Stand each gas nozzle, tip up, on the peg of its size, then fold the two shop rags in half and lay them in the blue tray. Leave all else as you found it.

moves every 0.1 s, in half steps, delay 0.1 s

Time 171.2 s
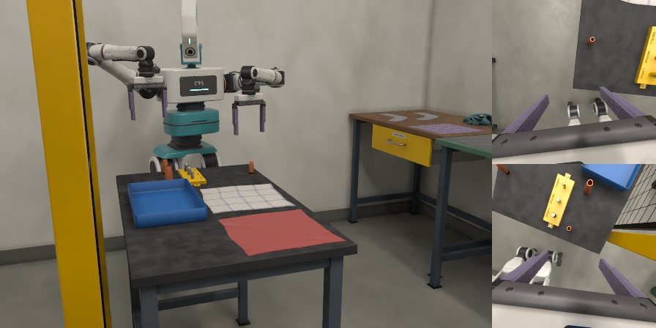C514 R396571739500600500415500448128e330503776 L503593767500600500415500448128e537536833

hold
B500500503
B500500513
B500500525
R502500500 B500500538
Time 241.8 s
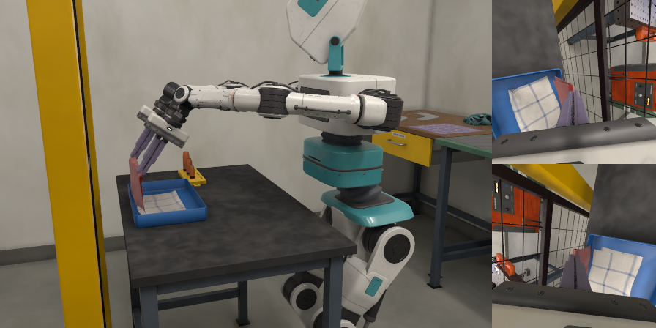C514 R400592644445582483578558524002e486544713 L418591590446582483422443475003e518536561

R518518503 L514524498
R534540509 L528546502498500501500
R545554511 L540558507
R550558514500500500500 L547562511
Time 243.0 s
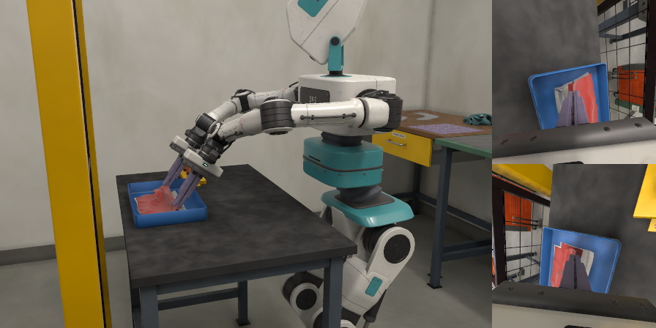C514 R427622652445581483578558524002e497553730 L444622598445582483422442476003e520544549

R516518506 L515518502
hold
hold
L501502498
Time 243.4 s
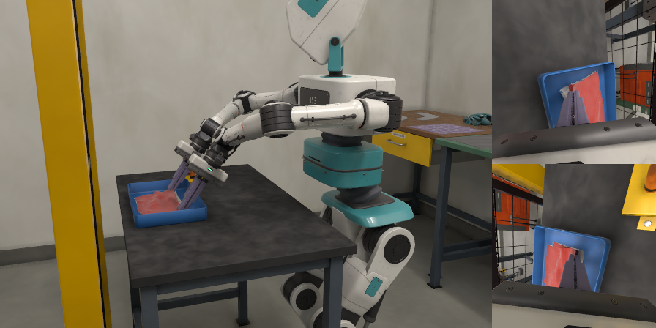C514 R430625653445581482578558524002e498554732 L447625598445582483422443476003e520546548

R500500500
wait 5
R500500500500500500520 L499500498498498501519
hold
hold
R504494499 L502494499
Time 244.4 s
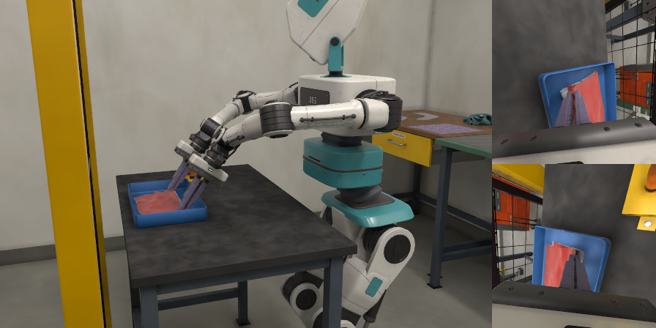C514 R430625653445581482578558524002e498554732 L447625598445582482422442475018e519546549

R511472501 L509474502
R518446505501500498500 L518448505501502498500
R530426516502500493500 L535428504502502493500
R539418526504500486500 L548420500504500486500
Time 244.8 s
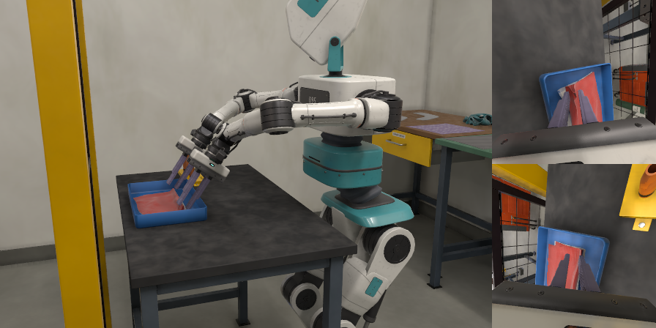C514 R432619654445582483578557524022e499552734 L449620599445582483422443476022e520542547

R545428539508500477500 L559428495506498477500
R547442544510500470500 L566440489508500470500
R545454545509500468500 L563452487509500468500
R542462542510500470500 L555460490508500470500
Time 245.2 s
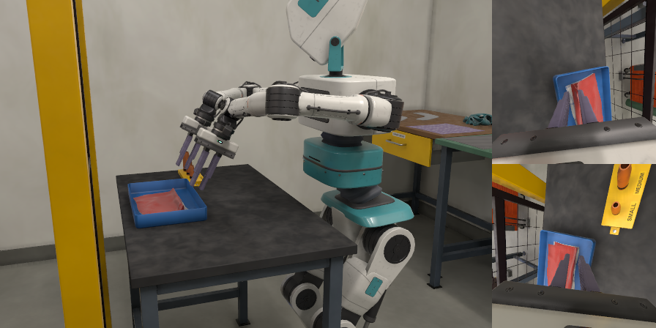C514 R441603662458590487586544527022e503546738 L461604598458590486414456473022e523533540

R533472532508500477500 L544470493506500477500
R521478523506500484500 L531478493504500484500
R510488514503500491500 L517490495503500491500
hold
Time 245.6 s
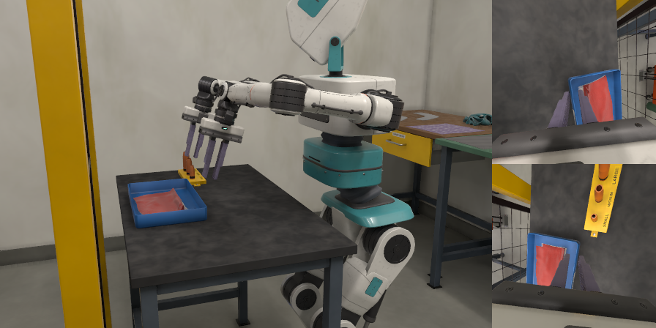C514 R448597669474596492592527529022e504543739 L471597595474596491408472472022e525530536

R500502500
hold
hold
L500500500
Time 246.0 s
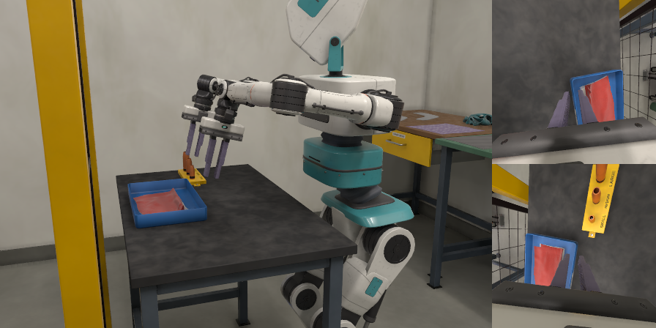C514 R448596670476597492592525529022e504543738 L471597595475597492408474471022e526530536

hold
hold
hold
hold
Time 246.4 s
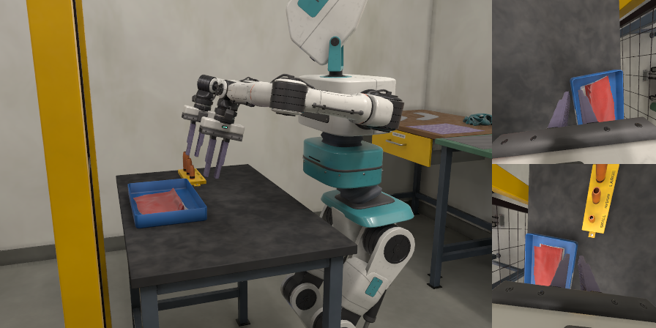C514 R448596670476597492592525529022e503543738 L471597595475597492408474471022e525530536

hold
hold
hold
hold
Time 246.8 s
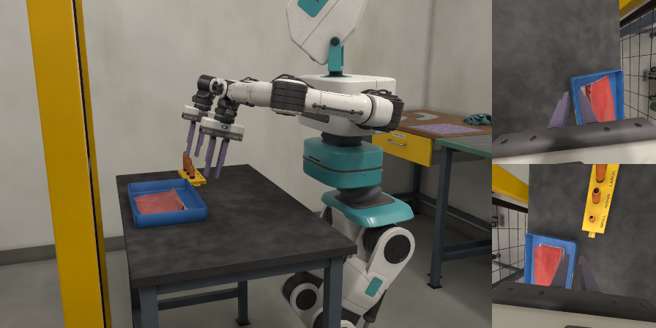C514 R448596670476597492592525529022e503543738 L471597595475597492408474471022e525530536

done
